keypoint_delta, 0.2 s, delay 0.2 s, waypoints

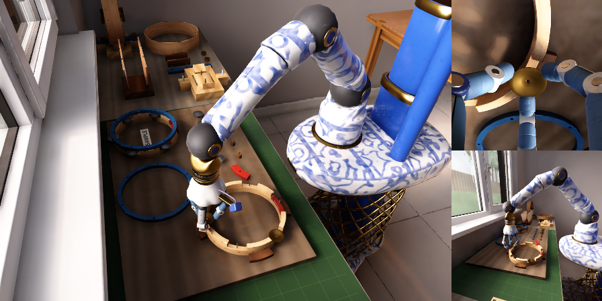R -36 688 516, 0 100 0, -95 0 -31, 33, tips 0 -23 147, 21 13 146, -21 13 147. Base. Camera 758, 1 67 75, 100 -1 0

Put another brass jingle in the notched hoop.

R497502502487500495514500504t500504499i496498499m504497498 B500500500
